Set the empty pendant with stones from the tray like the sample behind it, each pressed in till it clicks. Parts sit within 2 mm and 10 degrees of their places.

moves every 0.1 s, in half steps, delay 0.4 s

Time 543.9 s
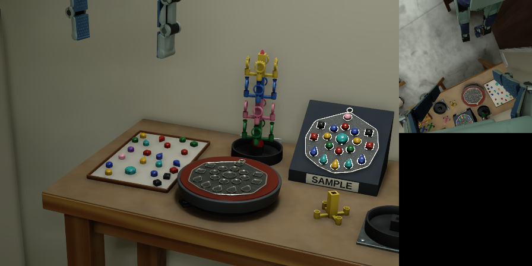C522 R475560470500600501418500558138e395474436

hold
B501498502
B504493508
B508486515
B512480522
B515475529
B518471534
B520468536
B520467537
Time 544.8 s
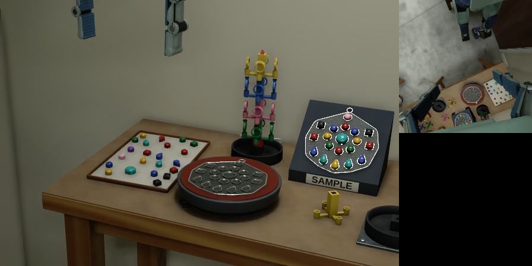C522 R478560472501600501416500555138e398474436

B520468537
B520469536
B518472532
B514476527
B510483520
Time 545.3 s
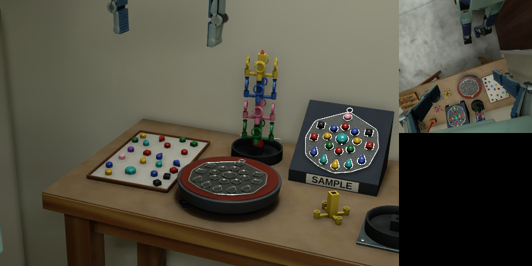C522 R492560486500600501409500542138e419474438

B507489513
B503495505
hold
hold
hold
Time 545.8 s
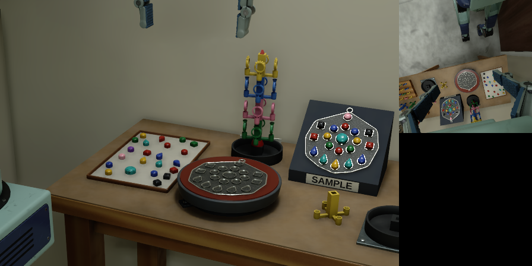C522 R499560495500600501406500534138e431474441

hold
hold
R497508508500500500460
R492516517498498500460
R484520539498498500460
R476522560500498500460
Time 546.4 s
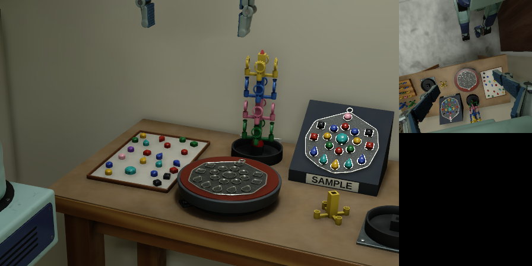C522 R500560495500600501406500534138e432474441

R468526579500498500460
R462530593500496500460
R462536597500496500460
R462540597502498500460
R462548593502498500464
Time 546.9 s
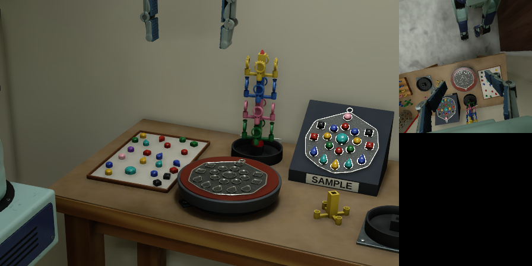C522 R495565505500600500405500532092e434475448

R463554589
R465564583502496500500
R470572575
R473580568502498500500
R476588560
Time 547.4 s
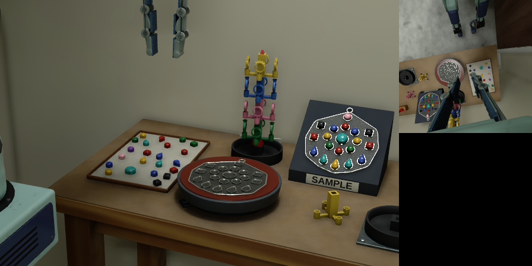C522 R485576532500600499404500530021e437480466

R481594548502496500500
R484600541
R489604531502498498500
R492608521502498498500
R497594512502496500500
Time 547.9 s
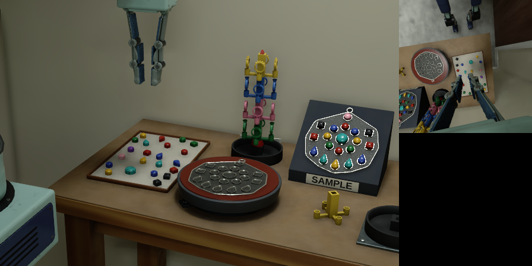C522 R477595549500600499404500528020e438488481

R499576506
R500556502
R500536500
R500516498
hold
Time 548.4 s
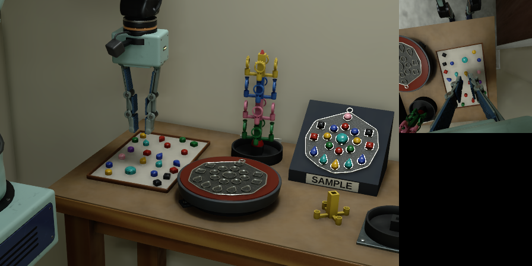C522 R474623557500600499403500524020e441500496

hold
hold
hold
R500504502
R500508502
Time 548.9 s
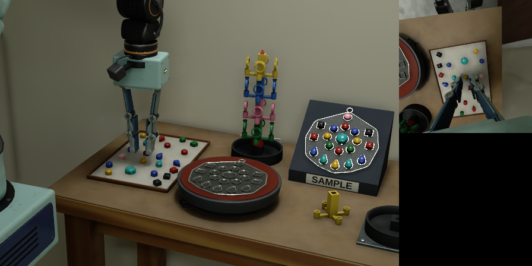C522 R474632558500600500403500524020e443504500

R502512502
R502512502
R500512500
R500510500
R500510500
R500510500
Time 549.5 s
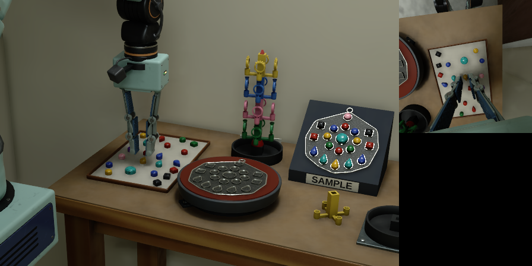C522 R474633558500600500403500524020e443505501

R500510500
R500510500
R500512500
R500512500
R500510500
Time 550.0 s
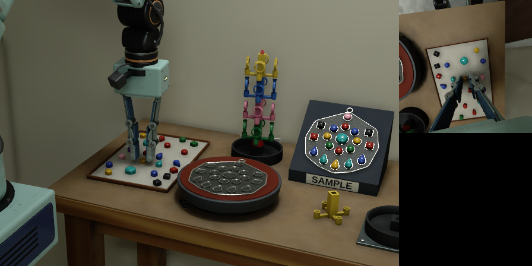C522 R474636558500600500403500524020e444507502

R500500500
hold
hold
hold
hold
